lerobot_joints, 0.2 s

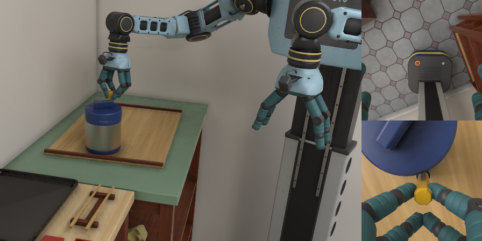R joints -37 53 43 104 65 -90 67, 318 -550 1021, 13 3 -99, 19 -98 -1, 8, tips 19 -12 130, 19 12 131, -19 7 130, -19 -4 130. L joints 84 30 -83 96 -95 95 -24, 473 83 1132, 0 0 -100, 0 -100 0, 112, tips 19 66 131, 19 -66 131, -19 -66 131, -19 66 131. Torso joints 865. Base. Camera 1236 332 1435, -77 -52 -36, -58 81 7
{"right_j1.pos": -36.6, "right_j2.pos": 52.6, "right_j3.pos": 43.0, "right_j4.pos": 103.6, "right_j5.pos": 64.8, "right_j6.pos": -89.8, "right_j7.pos": 67.0, "right_grip.pos": 7, "right_thumb_x.pos": 18.9, "right_thumb_y.pos": -12.1, "right_thumb_z.pos": 130.2, "right_index_x.pos": 18.6, "right_index_y.pos": 12.3, "right_index_z.pos": 131.0, "right_middle_x.pos": -18.6, "right_middle_y.pos": 6.9, "right_middle_z.pos": 130.5, "right_ring_x.pos": -18.6, "right_ring_y.pos": -4.2, "right_ring_z.pos": 130.3, "left_j1.pos": 83.9, "left_j2.pos": 30.1, "left_j3.pos": -82.7, "left_j4.pos": 96.4, "left_j5.pos": -94.8, "left_j6.pos": 94.8, "left_j7.pos": -24.3, "left_grip.pos": 100, "left_thumb_x.pos": 18.6, "left_thumb_y.pos": 66.1, "left_thumb_z.pos": 131.0, "left_index_x.pos": 18.6, "left_index_y.pos": -66.2, "left_index_z.pos": 131.0, "left_middle_x.pos": -18.6, "left_middle_y.pos": -66.2, "left_middle_z.pos": 131.0, "left_ring_x.pos": -18.6, "left_ring_y.pos": 66.2, "left_ring_z.pos": 131.0, "t1.pos": 864.6, "forward.pos": 0.0, "left.pos": 0.0, "turn_left.pos": 0.0}

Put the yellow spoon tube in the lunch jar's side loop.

{"right_j1.pos": -36.6, "right_j2.pos": 52.3, "right_j3.pos": 42.4, "right_j4.pos": 103.4, "right_j5.pos": 64.5, "right_j6.pos": -89.1, "right_j7.pos": 66.8, "right_grip.pos": 0, "right_thumb_x.pos": 18.9, "right_thumb_y.pos": -4.1, "right_thumb_z.pos": 127.1, "right_index_x.pos": 18.6, "right_index_y.pos": -1.3, "right_index_z.pos": 125.2, "right_middle_x.pos": -18.6, "right_middle_y.pos": -6.5, "right_middle_z.pos": 123.8, "right_ring_x.pos": -18.6, "right_ring_y.pos": 8.9, "right_ring_z.pos": 123.6, "left_j1.pos": 83.9, "left_j2.pos": 30.1, "left_j3.pos": -82.7, "left_j4.pos": 96.3, "left_j5.pos": -94.8, "left_j6.pos": 94.8, "left_j7.pos": -24.3, "left_grip.pos": 100, "left_thumb_x.pos": 18.6, "left_thumb_y.pos": 66.1, "left_thumb_z.pos": 131.0, "left_index_x.pos": 18.6, "left_index_y.pos": -66.2, "left_index_z.pos": 131.0, "left_middle_x.pos": -18.6, "left_middle_y.pos": -66.2, "left_middle_z.pos": 131.0, "left_ring_x.pos": -18.6, "left_ring_y.pos": 66.2, "left_ring_z.pos": 131.0, "t1.pos": 864.7, "forward.pos": 0.0, "left.pos": 0.1, "turn_left.pos": 0.0}
